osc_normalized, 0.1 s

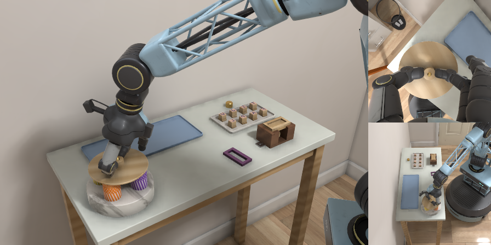R 704 -1 102, 29 -7 -96, -9 -100 4, 20, tips 0 -24 157, 30 95 176, 0 20 159, -30 94 176. Camera 368 702 676, 19 -83 -52, -98 -22 -1

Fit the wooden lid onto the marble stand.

[0.000, 0.000, 0.000, 0.000, 0.000, 0.000, 0.72, 0.000, 0.000, 0.000, 0.000, 0.000, 0.000, 0.000, 0.014, 0.001, 0.000, 0.000, 0.000]
